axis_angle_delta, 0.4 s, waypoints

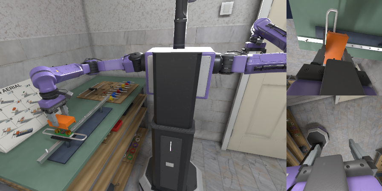R 321 -442 1067, 0 0 -100, 0 -100 0, 94. L -346 502 942, 1 -1 -100, 100 -2 1, 53. Base. Camera -732 -41 1315, 85 28 -45, 28 -96 -5

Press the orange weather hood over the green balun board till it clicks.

right position: 0.1 0.0 0.0
left position: -2.2 -1.0 -1.3; rotation: 0.33 0.29 0.90 1.9; gripper: 4.3
base: 0.0 0.0 0.0
